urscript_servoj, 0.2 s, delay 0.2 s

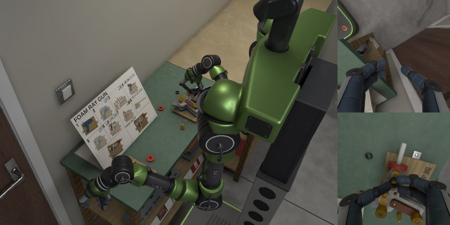R joints 26 -8 123 29 -83 139, 443 -335 80, 6 0 -100, -94 -33 -6, 9, tips 0 -13 129, 12 14 131, -12 14 131. L joints 32 -8 131 -14 -71 -156, 420 459 136, 23 11 -97, 55 80 22, 30, tips 0 24 146, 12 -24 146, -12 -23 146. Torso joints 668. Base. Camera -106 829 1281, 34 -59 -73, -85 -53 3
servoj([0.4561, -0.1316, 2.1538, 0.5053, -1.4410, 2.4284]) # right
rq_move(236) # right
set_thumb([0.000, -0.013, 0.129]) # right
set_index([0.012, 0.014, 0.131]) # right
set_middle([-0.012, 0.014, 0.131]) # right
servoj([0.5615, -0.1419, 2.2830, -0.2427, -1.2377, -2.7297]) # left
rq_move(194) # left
set_thumb([0.000, 0.024, 0.146]) # left
set_index([0.012, -0.024, 0.146]) # left
set_middle([-0.012, -0.023, 0.146]) # left
set_torso([0.668])
set_base([0.000, 0.000, 0.0000])

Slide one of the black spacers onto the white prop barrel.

rq_move(215) # right
set_thumb([0.000, -0.018, 0.129]) # right
set_index([0.012, 0.020, 0.132]) # right
set_middle([-0.012, 0.019, 0.131]) # right
rq_move(193) # left
set_index([0.012, -0.024, 0.147]) # left
set_base([0.000, 0.000, 0.0002])
